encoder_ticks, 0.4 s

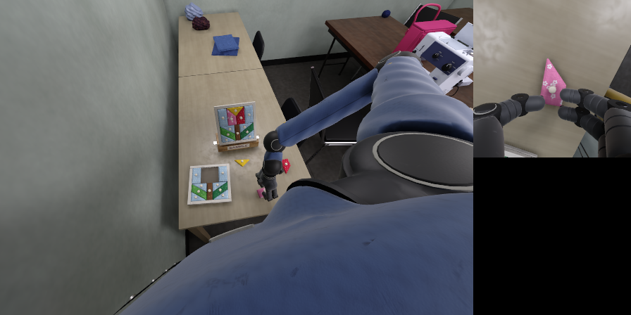R joints 66 64 -119 131 -54 -39 -30, 345 -342 45, 0 0 -100, -100 8 1, 21, tips 0 -22 159, 15 21 160, -15 20 160. Torso joints 902. Base. Head -30 58. Camera 114 -43 928, 46 -26 -85, -50 -87 0
2794,2781,699,3537,1436,1601,1712,21,0,-22,159,15,21,160,-15,20,160,902,0,0,2048,1707,2705

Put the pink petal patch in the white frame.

2772,2768,685,3503,1486,1593,1676,21,0,-22,159,15,21,161,-15,20,160,902,0,0,2048,1707,2705
